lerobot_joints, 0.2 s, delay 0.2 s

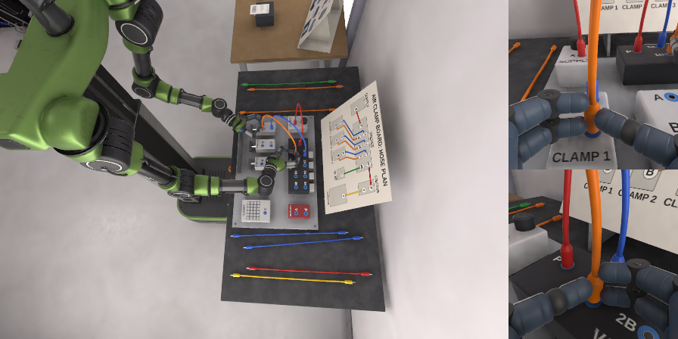R joints -5 3 76 76 -70 -3, 595 -9 900, 79 56 -25, 60 -78 15, 4, tips 0 -9 127, 12 12 131, -12 12 132. L joints -8 -32 103 91 -32 -8, 437 132 896, 97 0 -24, -3 -99 -13, 4, tips 0 9 127, 12 -12 131, -12 -12 131. Torso joints 701. Base. Camera 546 -486 2014, -12 33 -94, 99 5 -11
{"right_j1.pos": -4.7, "right_j2.pos": 2.6, "right_j3.pos": 76.2, "right_j4.pos": 76.1, "right_j5.pos": -69.9, "right_j6.pos": -3.2, "right_grip.pos": 3, "right_thumb_x.pos": 0.0, "right_thumb_y.pos": -9.0, "right_thumb_z.pos": 127.4, "right_index_x.pos": 11.5, "right_index_y.pos": 12.1, "right_index_z.pos": 130.6, "right_middle_x.pos": -11.5, "right_middle_y.pos": 12.3, "right_middle_z.pos": 132.0, "left_j1.pos": -7.6, "left_j2.pos": -32.2, "left_j3.pos": 103.2, "left_j4.pos": 90.9, "left_j5.pos": -32.4, "left_j6.pos": -7.7, "left_grip.pos": 3, "left_thumb_x.pos": 0.0, "left_thumb_y.pos": 9.4, "left_thumb_z.pos": 127.1, "left_index_x.pos": 11.5, "left_index_y.pos": -11.8, "left_index_z.pos": 130.9, "left_middle_x.pos": -11.5, "left_middle_y.pos": -12.0, "left_middle_z.pos": 131.5, "t1.pos": 700.7, "forward.pos": 0.0, "left.pos": 0.0, "turn_left.pos": 0.0}

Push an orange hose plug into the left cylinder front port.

{"right_j1.pos": -4.7, "right_j2.pos": 3.4, "right_j3.pos": 73.0, "right_j4.pos": 76.7, "right_j5.pos": -69.4, "right_j6.pos": -5.3, "right_grip.pos": 0, "right_thumb_x.pos": 0.0, "right_thumb_y.pos": 1.5, "right_thumb_z.pos": 120.9, "right_index_x.pos": 11.5, "right_index_y.pos": 2.6, "right_index_z.pos": 125.2, "right_middle_x.pos": -11.5, "right_middle_y.pos": 0.8, "right_middle_z.pos": 125.5, "left_j1.pos": -7.4, "left_j2.pos": -31.3, "left_j3.pos": 100.6, "left_j4.pos": 93.1, "left_j5.pos": -32.6, "left_j6.pos": -10.3, "left_grip.pos": 0, "left_thumb_x.pos": 0.0, "left_thumb_y.pos": -1.0, "left_thumb_z.pos": 121.7, "left_index_x.pos": 11.5, "left_index_y.pos": -2.2, "left_index_z.pos": 125.4, "left_middle_x.pos": -11.5, "left_middle_y.pos": 0.0, "left_middle_z.pos": 124.5, "t1.pos": 699.9, "forward.pos": 0.0, "left.pos": 0.0, "turn_left.pos": 0.0}
